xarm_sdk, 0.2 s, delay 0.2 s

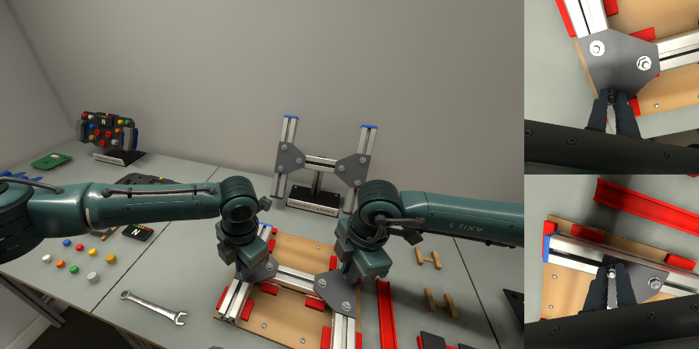R 344 -251 921, 0 0 -100, -100 -1 0, 12. L 396 -27 921, 0 0 -100, -85 -52 0, 12. Base. Camera 115 -16 1382, 79 -15 -59, -18 -98 0
right.set_servo_cartesian([343.8, -250.5, 920.8, -179.9, 0.0, -89.2])
right.set_gripper_position(93)
left.set_servo_cartesian([395.9, -27.3, 921.2, -179.9, 0.0, -58.3])
left.set_gripper_position(93)
base.move(0.0, 0.0, 0.0)

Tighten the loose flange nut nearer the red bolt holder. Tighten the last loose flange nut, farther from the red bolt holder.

right.set_servo_cartesian([343.7, -250.6, 920.9, -179.9, 0.0, -89.2])
right.set_gripper_position(209)
left.set_servo_cartesian([395.9, -27.2, 921.4, -179.9, 0.0, -58.4])
left.set_gripper_position(209)
base.move(0.0, -0.1, 0.0)
